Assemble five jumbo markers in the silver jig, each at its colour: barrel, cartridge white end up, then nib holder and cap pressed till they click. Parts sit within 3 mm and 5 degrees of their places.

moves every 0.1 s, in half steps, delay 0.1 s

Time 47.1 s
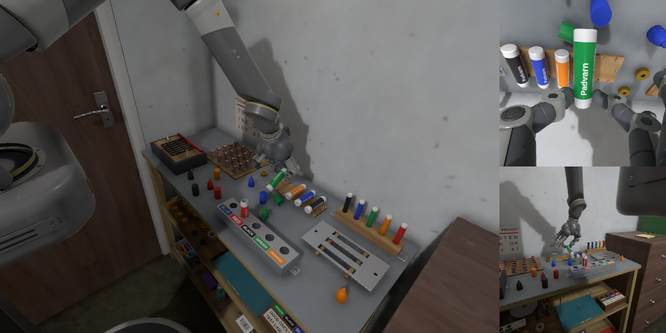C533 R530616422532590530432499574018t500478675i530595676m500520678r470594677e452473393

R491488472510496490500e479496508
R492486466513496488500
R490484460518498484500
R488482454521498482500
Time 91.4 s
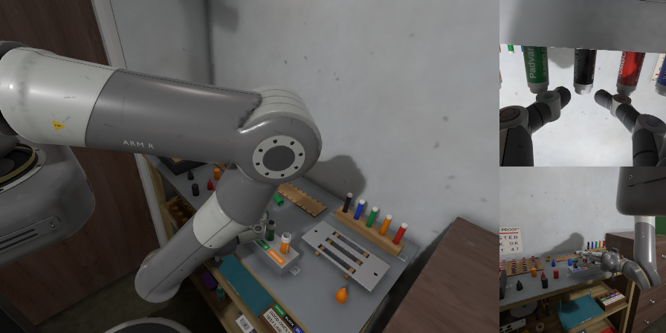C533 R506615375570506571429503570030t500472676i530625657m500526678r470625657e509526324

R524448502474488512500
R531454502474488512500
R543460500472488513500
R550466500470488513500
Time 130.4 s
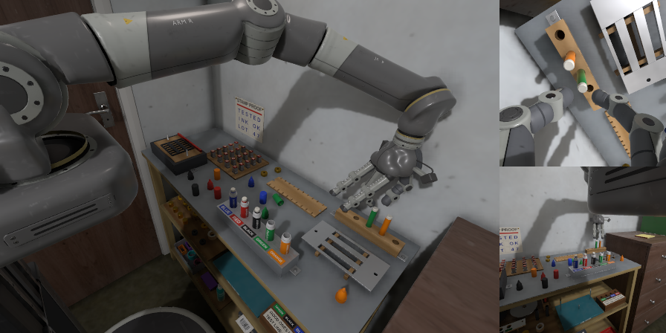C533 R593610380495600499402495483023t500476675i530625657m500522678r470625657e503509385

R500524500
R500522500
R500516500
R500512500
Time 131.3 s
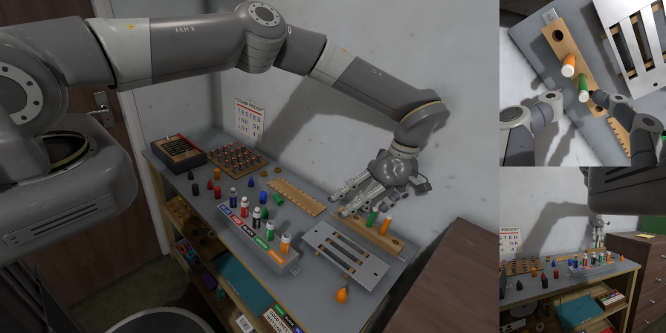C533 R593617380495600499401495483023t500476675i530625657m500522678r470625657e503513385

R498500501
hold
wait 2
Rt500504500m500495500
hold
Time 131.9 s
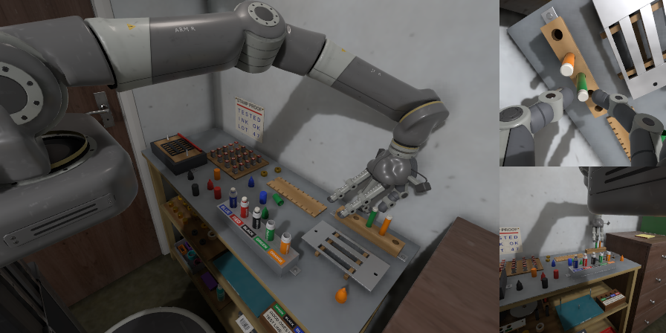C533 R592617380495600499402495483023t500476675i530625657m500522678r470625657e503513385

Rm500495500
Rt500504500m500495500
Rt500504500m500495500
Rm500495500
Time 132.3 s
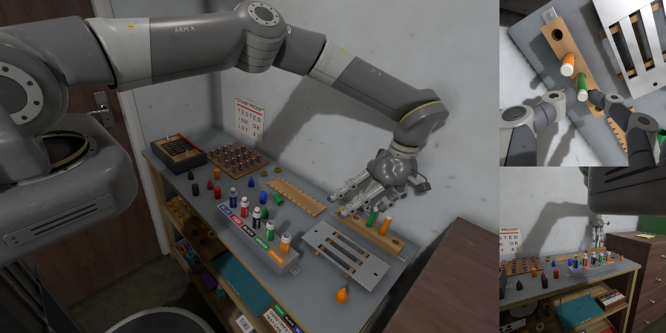C533 R592617380495600499402495483012t500480676i530625657m500516678r470625657e503513385

Rt500502499m500495498r500499501
Rt500508497i500497503m500486494r500496504
Rt500513494i500493506m500478489r500493506
Rt500515494i500491508m500477489r500492507
R500492500t500516494i500492507m500477489r500490508
R500478500i500492506r500492506
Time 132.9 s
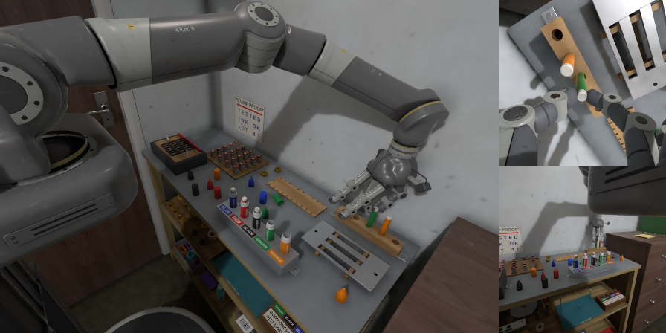C533 R592617380495600499402495483009t500481675i530619662m500514677r470618663e503513385

R498458501t500515494i500492505
R494438499i500494504r500495503
R474434495i500493504e470452527
R440450490i500492505e449442546
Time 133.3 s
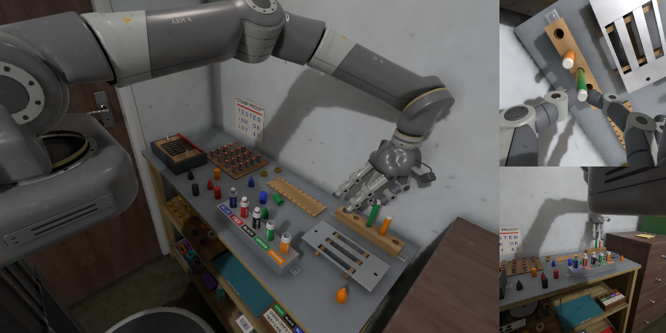C533 R591606380496600499401496483008t500482675i530609669m500514678r470608670e499504389

R416466488r500496502e437440553
R406472485i500494503r500494503
R407478483
R407482483r500494503
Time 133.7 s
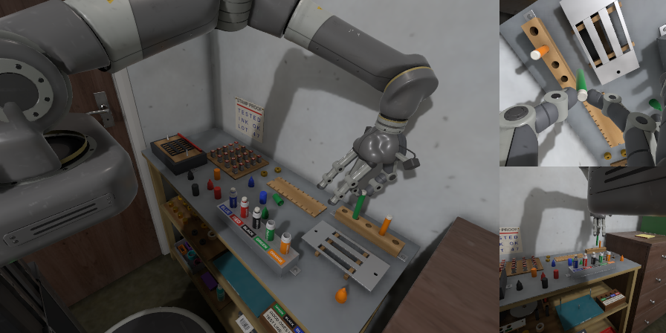C533 R573598377496600500401496483008t500482675i530600674m500514678r470604672e484491399

R405484484i500497501r500494503
R405484484
R405484484i500496501r500495502
R405486484e434466522
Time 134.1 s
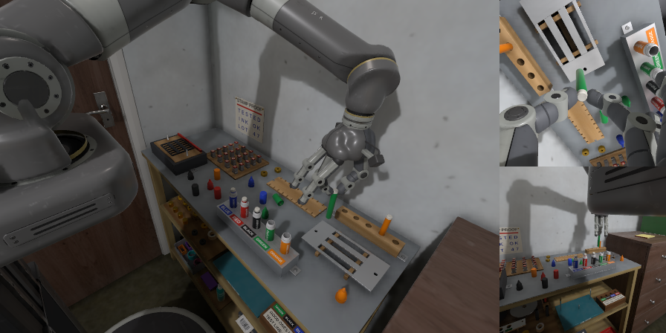C533 R552595373496600500401496483008t500482675i530597675m500514678r470598675e470480405

R405488484e433470521
R405488484
R410490483
R416492485
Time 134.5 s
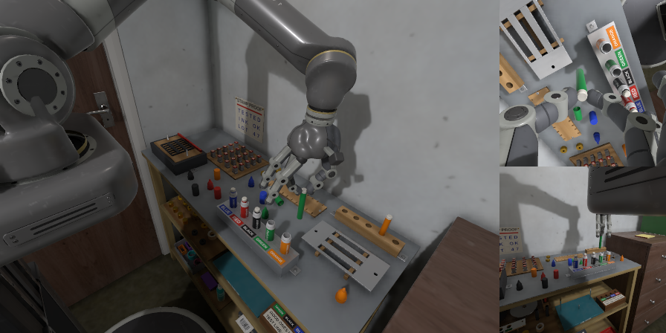C533 R530592370496600500401496483008t500482675i530595676m500514678r470595676e455473408

R434494489
R454498492
R474502495
R490502497
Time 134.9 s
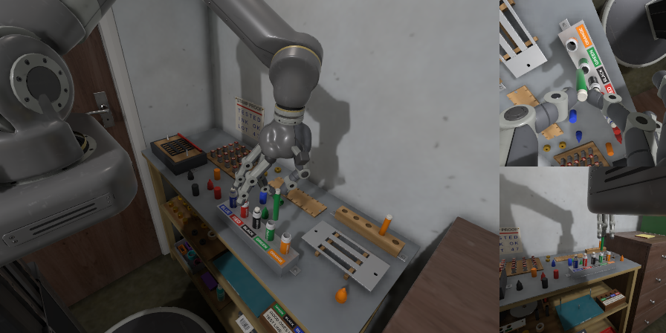C533 R517591367496600499402496483008t500482675i530595676m500514678r470595676e447469409

hold
hold
R500500500
hold
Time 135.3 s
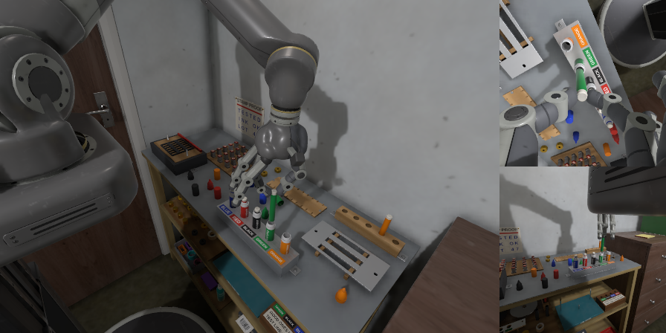C533 R517591367495600499402495483008t500482675i530595676m500514678r470595676e447469409

hold
R502500499
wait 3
R498502501t500523489i500502500m500465481r500502499
R498506501t500530484m500456472
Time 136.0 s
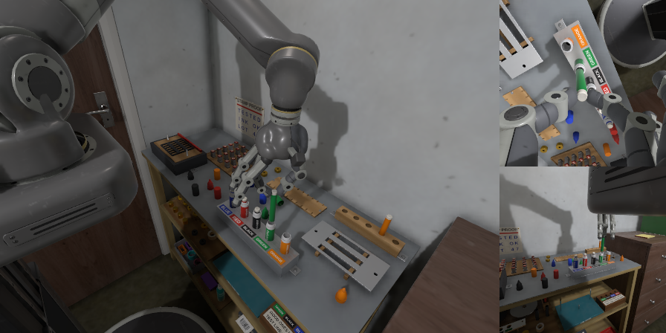C533 R517591367495600499402495483008t500482675i530595676m500514677r470595676e447469409

R498512501t500531483i500501500m500455470r500501500
R500514500i500498500r500499500
R500512500e502512506
R500508500t500527486i500498501m500457473r500498501
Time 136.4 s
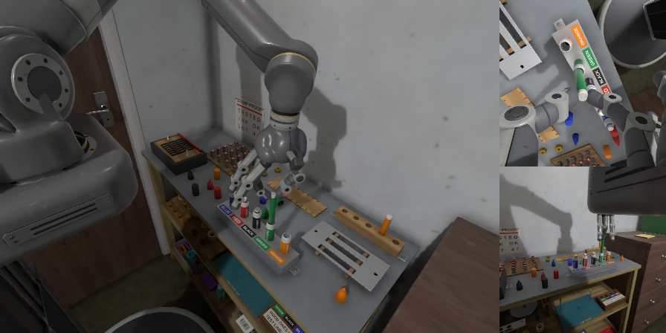C533 R516594367495600499402495483007t500483674i530595676m500514677r470595676e448470409

Rt500522489i500496502m500463479r500496502
Rt500517492i500494503m500471485r500493503
Rt500513495i500495502m500478490r500495502
R500500500i500499500r500499500
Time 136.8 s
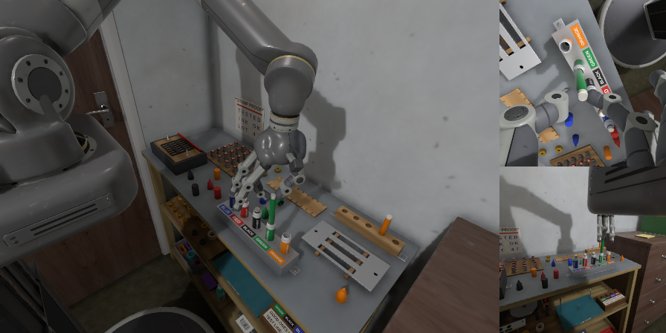C533 R516594367495600499402495483008t500483674i530591678m500514677r470590678e448472410

R500502500i500503499r500503499
R500506500
R500514500i500503499r500503499
R500530500t500517493i500502499m500473487r500502499
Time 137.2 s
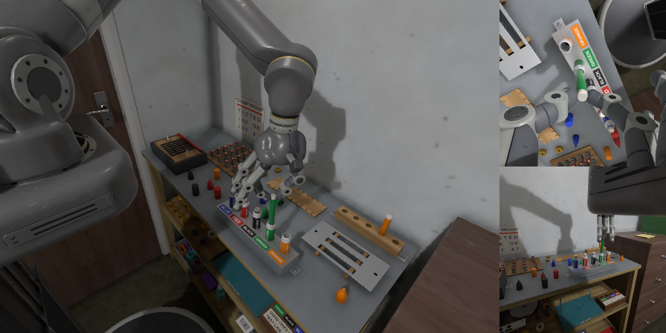C533 R516595367496600499401495483008t500483675i530593677m500514677r470592677e448472410

R500546500t500520491m500468483r500502499
R498560501t500523489m500464480
R498566501t500526487m500460476
R498566501t500528485m500456472
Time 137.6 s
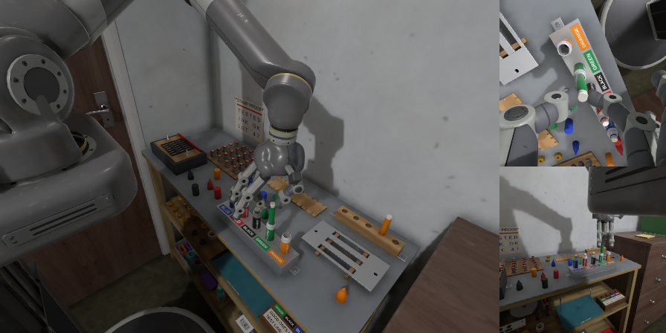C533 R516603367496600499401495483007t500483674i530594676m500514677r470594676e452475411

R498564501t500529485m500454471e522544513
R500558500m500454470e520542513
R498548501
R497536500
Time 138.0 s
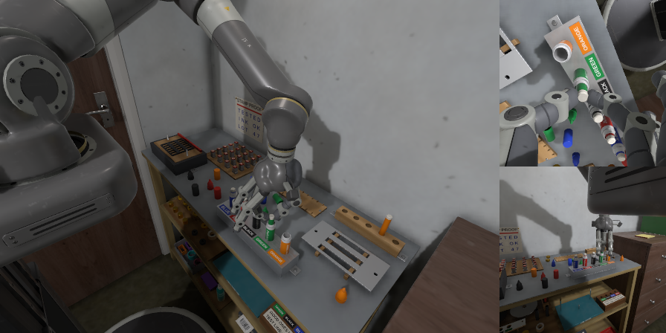C533 R517613367495600499402495483007t500483674i530594676m500513677r470594676e456483413

R499528498
R500524500
R498520501
R497520500
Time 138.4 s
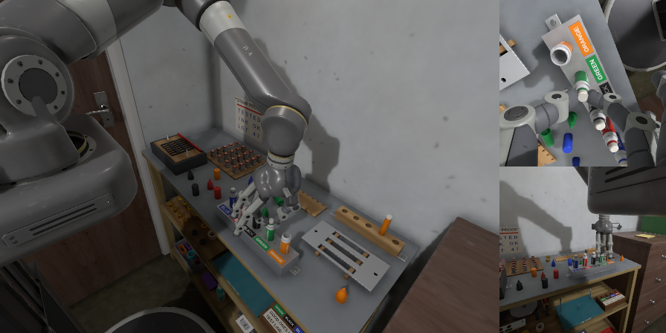C533 R517616367496600499401496483007t500484674i530594676m500513677r470594676e458485413

R497522500500498500500
hold
hold
R497512500t500522489m500464480
R497502500t500508497m500487495
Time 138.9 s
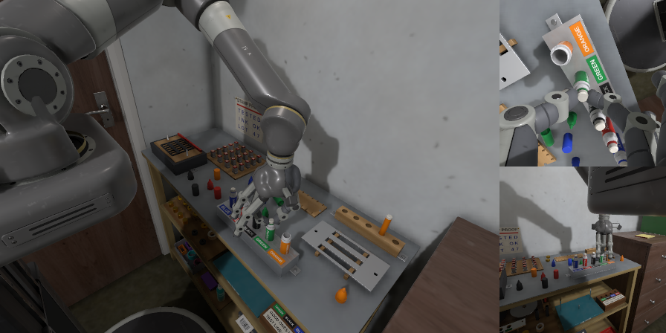C533 R517616367496600499402496483007t500483674i530594676m500513677r470594676e457485413

Rt500499500m500501500
Rt500498500m500502500
Rt500497500m500502500
Rt500496500m500502500
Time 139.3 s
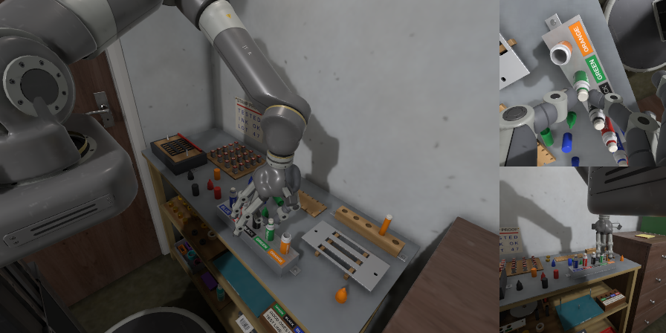C533 R516616367496600499402496483012t500481674i530594676m500516677r470594676e457485413

R500502500m500502500
hold
hold
R500498500
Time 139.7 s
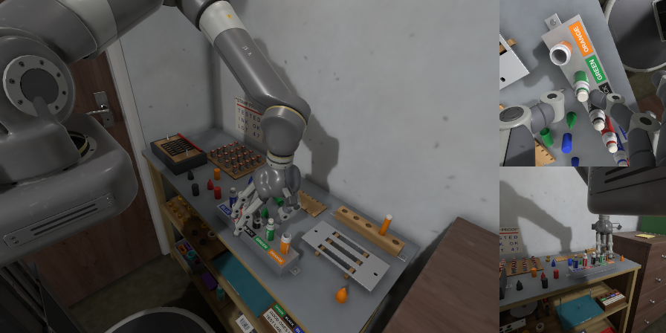C533 R516616367496600499402496483017t500478674i530594676m500518677r470594676e457485413

R500480500i500504498m500502500r500504498
R507460500500502500500t500500501i500516492m500503500r500516492
R537452502500504500500t500499501i500520489m500503500r500517491
R570456503500504500500t500498501i500519488m500503500r500516490e525492486
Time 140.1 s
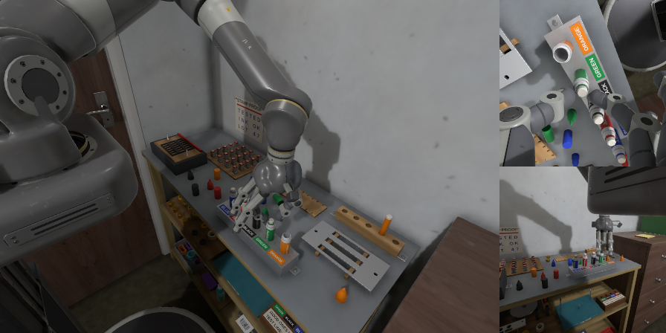C533 R518610367496600499401496483019t500478675i530603672m500520677r470603672e457481412

R592468506500504500500t500498501i500515489m500502501r500516489e546512485
R602482506500506500500i500511491r500513490
R606492505500508500500i500508494r500510492
R608498507500508500500
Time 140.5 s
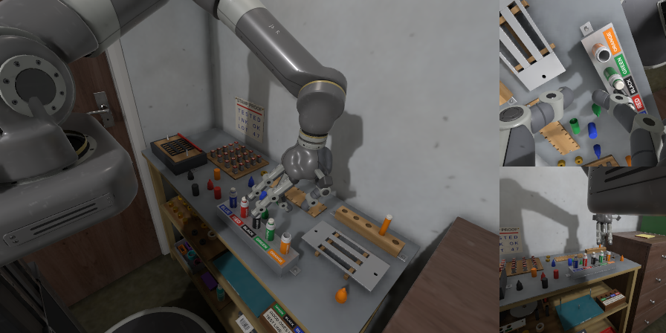C533 R539604369495600499401495488023t500476676i530621660m500523678r470621660e469484407

R608504507502506499500i500502498
R608506507502506499500r500505496
R606508505502506499500
R605510506500506497500
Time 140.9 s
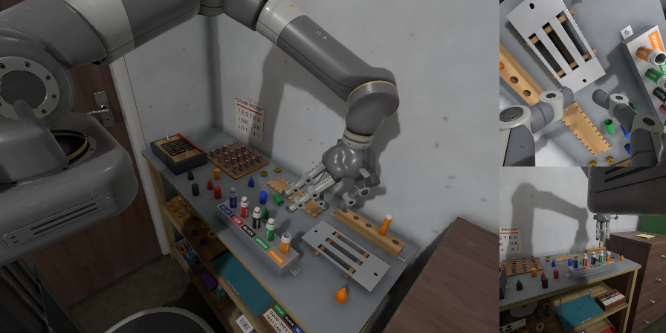C533 R560604370495600499400494493024t500476676i530624658m500523678r470622660e482490402

R606512508500506497500r500501499
R604514509500506497500
R596514505500506497500
R584514505503504498500
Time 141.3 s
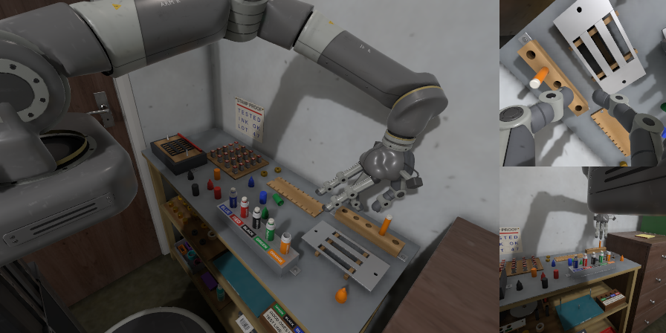C533 R586607372495600499400494498024t500476676i530624657m500523678r470625657e501504387

R564514505503504498500
R542512503
R521506504
hold
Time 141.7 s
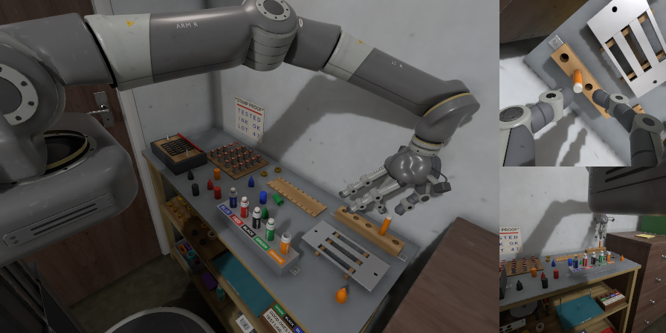C533 R599610372495600499400495500024t500476676i530624657m500523678r470625657e508511377

hold
hold
R500510500
R498520501
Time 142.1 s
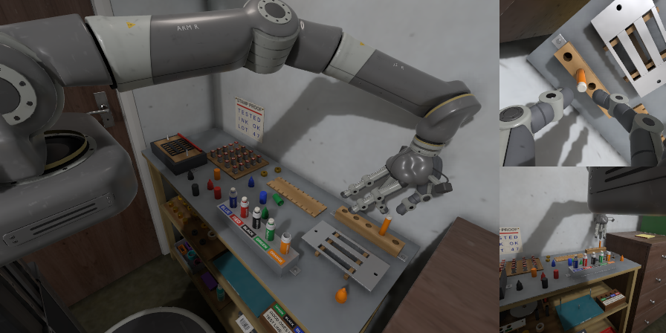C533 R599610373496600500400496500024t500476676i530624657m500523678r470625657e508512378

R498526501
R500524500
R502518499
R500512500
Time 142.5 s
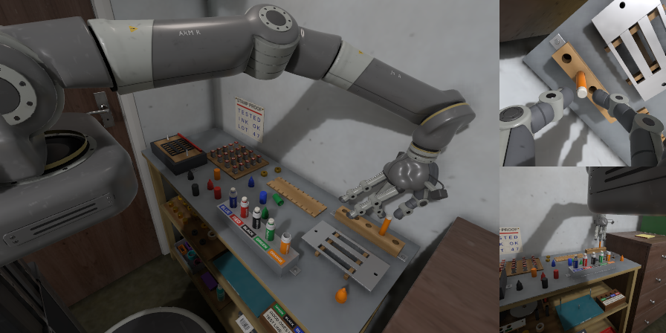C533 R599615373496600500400496500024t500476676i530624657m500523678r470625657e509515377

hold
hold
hold
hold
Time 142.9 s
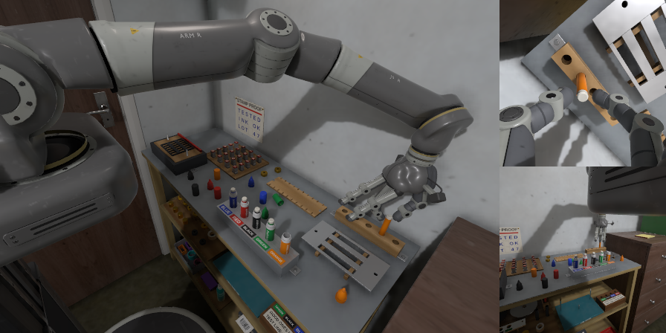C533 R599617373496600500400496500024t500476676i530624657m500523678r470625657e508515377

Rt500505500m500494500
hold
Rm500494500
Rt500505500m500494500
Rt500505500m500494500
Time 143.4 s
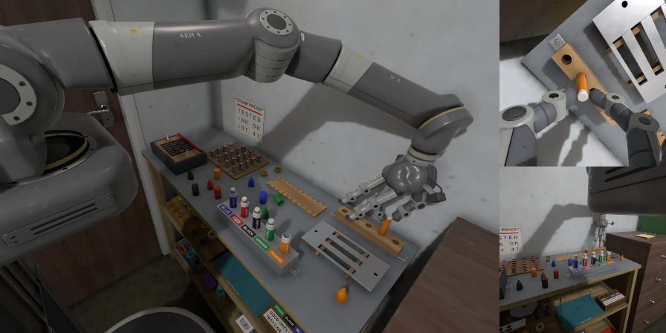C533 R599617373496600500400496500014t500480676i530624657m500517678r470625657e508515377

Rt500501500m500498499
Rt500505497i500497503m500490495r500497502
Rt500511495i500494505m500481491r500494506
Rt500516493i500493506m500475488r500493506
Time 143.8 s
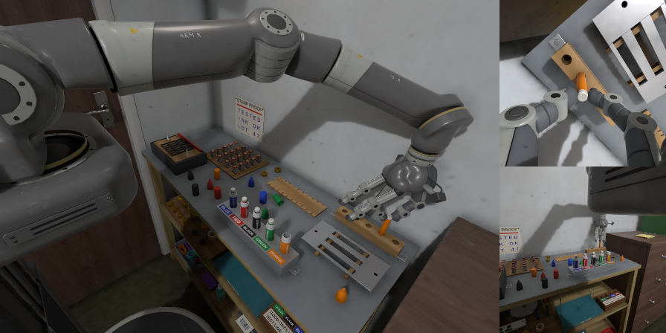C533 R599617373496600500400496500010t500481676i530623658m500515678r470623658e508515377

R500500500i500492506r500492506
R500492500i500492506r500492506
R500476500i500492506r500492506
R494454499i500492505r500492505
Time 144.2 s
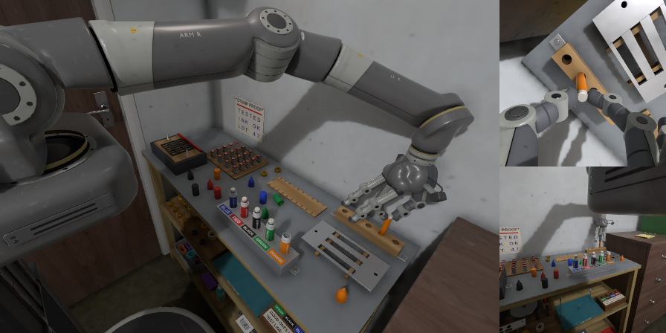C533 R599614373496600500400496500009t500482675i530613666m500514678r470613666e508514378

R489434498i500492505r500492505
R471434494i500492505r500492505
R440452487i500492505r500492505e454442552
R418468481i500492504r500492505
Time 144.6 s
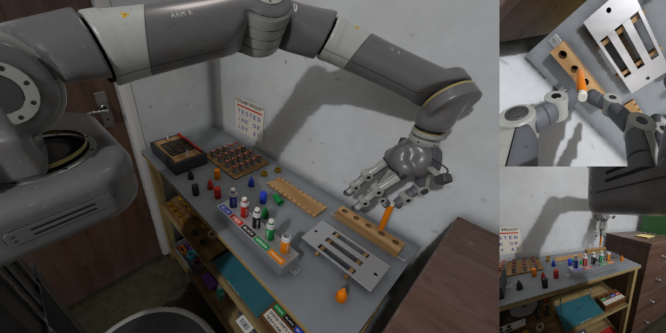C533 R592602371496600500400496500008t500482675i530603672m500514678r470603672e501501385

R407474480i500493503r500495503
R400476477
R395478477i500496502
R393480478
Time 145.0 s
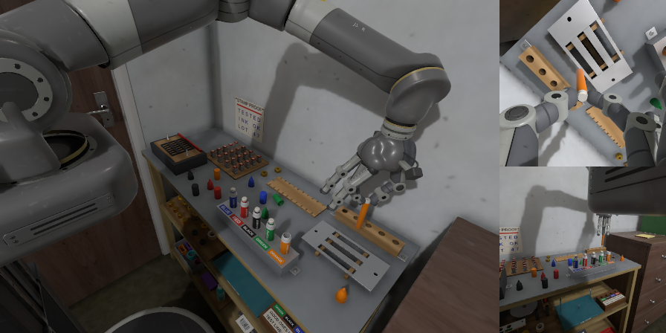C533 R570596366497600501400497500008t500482675i530596675m500514678r470599675e487488396

R395482477
R398484477e436462528
R396486475e436464525
R396488478e437464520
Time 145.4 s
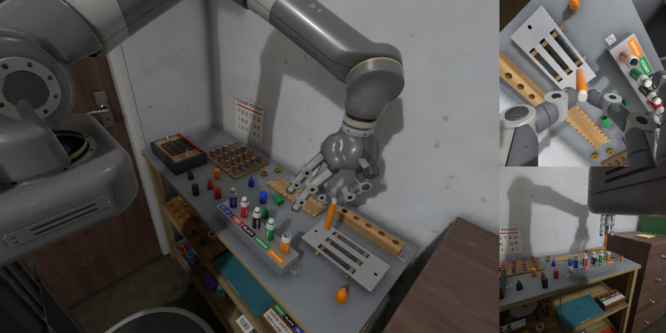C533 R546593361497600501400497500008t500482675i530594676m500514678r470599675e472478403

R404488479e444468515
R418492481
R440498487
R463500490
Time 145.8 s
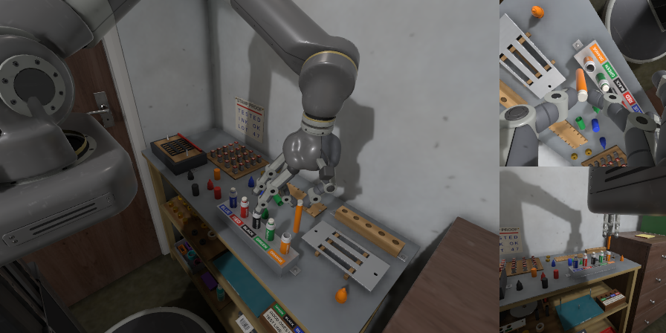C533 R528591357497600500400497500008t500482675i530594676m500514678r470599675e461472405

R482500496
R496500498
hold
hold
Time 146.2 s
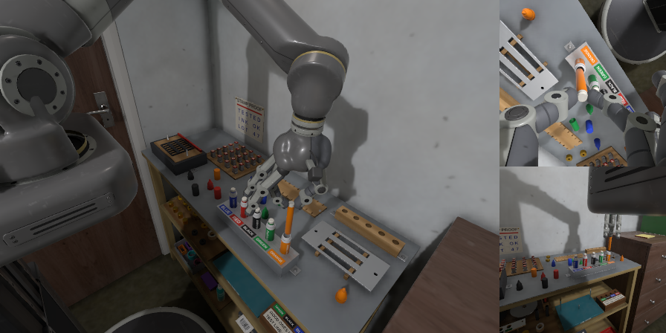C533 R526591356496600500400496500008t500482675i530594676m500514678r470599675e459471405

R498504501t500518492i500501499m500472486r500501499
R497510500t500528485i500502499m500458474
R497512500t500531484m500455471r500500499
R500512500t500531483i500501500m500455470r500498501
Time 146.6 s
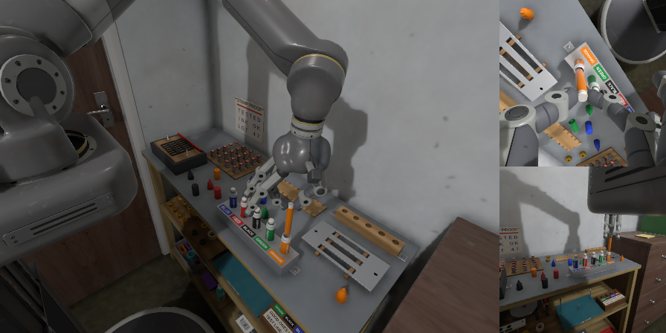C533 R525593356496600500400496500007t500483675i530596676m500514677r470599675e460472406

R502512499i500499500r500496501
R502510499t500530484m500454470
Rr500497501
hold
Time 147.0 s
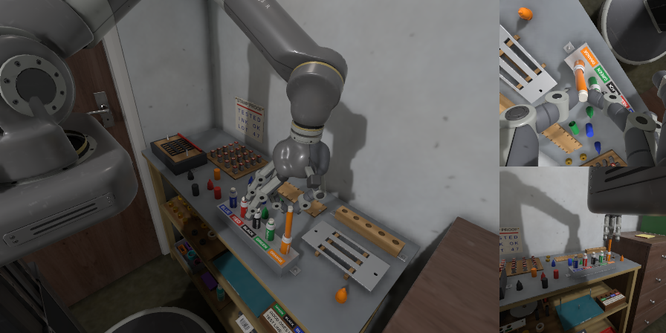C533 R526595356496600500400496500007t500484675i530595676m500514677r470595676e461473406

R498500501
hold
hold
R500506500
R500514500
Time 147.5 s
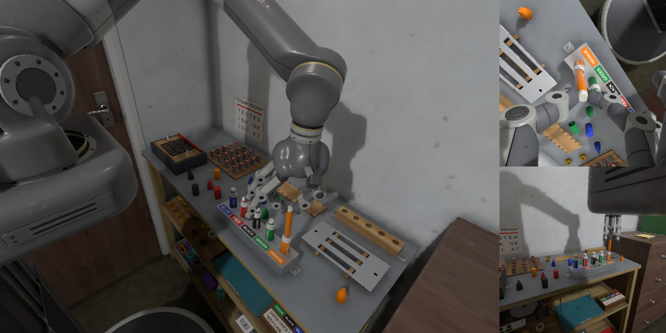C533 R525595356496600500400496500007t500484675i530595676m500514677r470595676e461473406

R500530500
R500546500
R500556500e520538510
R500564500
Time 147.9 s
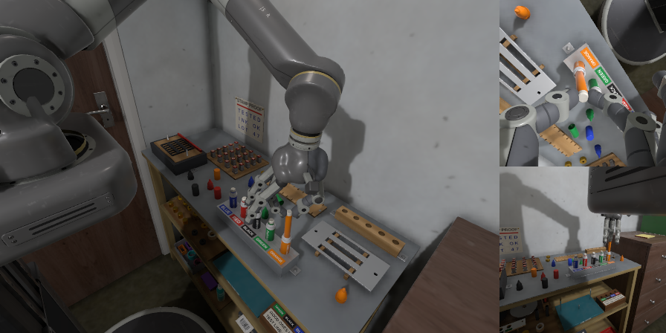C533 R525600356496600500400496500007t500484674i530595676m500514677r470594676e464478407

R500564500
R500562500
R500554500
R498544501
